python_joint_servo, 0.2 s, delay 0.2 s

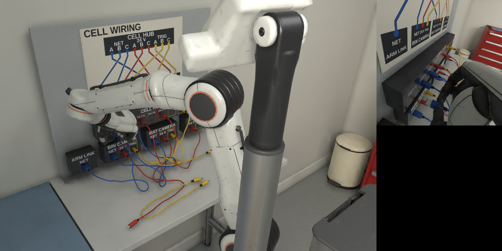R joints -21 12 99 -72 81 109, 669 46 169, 39 -1 -92, 8 -100 5, 1, tips 24 51 154, 26 81 157, 9 64 89, -14 61 80, -31 59 72. Torso joints 429. Base. Camera -288 468 772, 69 -55 -47, -62 -79 1
arm.servo_j([-0.360, 0.211, 1.729, -1.252, 1.409, 1.909])
arm.gripper.move(0.001)
arm.move_thumb(0.024, 0.051, 0.154)
arm.move_index(0.026, 0.081, 0.157)
arm.move_middle(0.009, 0.064, 0.089)
arm.move_ring(-0.014, 0.061, 0.080)
arm.move_little(-0.031, 0.059, 0.072)
torso.move(0.429)
base.move(0.000, 0.000, 0.000)

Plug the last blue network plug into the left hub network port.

arm.servo_j([-0.333, 0.271, 1.684, -1.235, 1.342, 1.931])
arm.gripper.move(0.000)
arm.move_thumb(0.029, 0.076, 0.140)
arm.move_index(0.031, 0.057, 0.141)
arm.move_ring(-0.015, 0.061, 0.080)
